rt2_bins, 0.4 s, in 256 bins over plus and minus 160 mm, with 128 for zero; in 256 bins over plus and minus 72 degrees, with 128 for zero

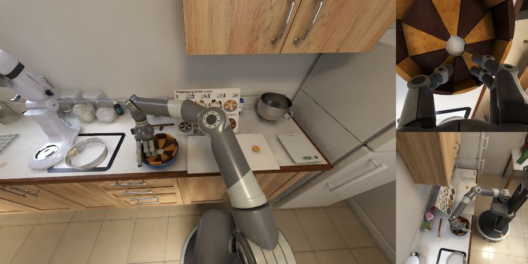R 413 532 50, -22 -8 -97, -92 -32 24, 38, tips 0 -32 176, 30 29 178, 0 30 178, -30 125 157. Base. Head 11 47. Camera 18 172 694, 67 13 -73, 18 -98 0

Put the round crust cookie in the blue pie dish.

0 124 127 127 128 128 128 191 128 128 128 128 128 128 128 128 128 128 128 128 128 128 128 128 128
